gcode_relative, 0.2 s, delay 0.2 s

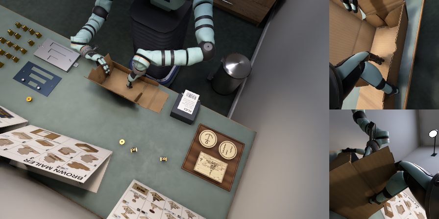R 605 -9 93, 40 71 -57, 5 61 79, 73, tips 13 -6 104, 18 77 105, 3 82 105. L 538 141 31, -29 21 -93, -78 51 36, 81, tips 13 6 103, 18 -88 105, 3 -88 105. Base. Camera 977 441 1022, -34 -9 -93, -46 88 8

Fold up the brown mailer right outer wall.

T1 G91 G1 X-0.8 Y-0.1 Z-3.0 A-2.2 B0.3 C0.4 S58.7
T1 M100 (thumb) -0.1 7.7 0.5
T1 M100 (index) 0.0 -1.9 0.0
T1 M100 (middle) 0.0 7.3 0.0
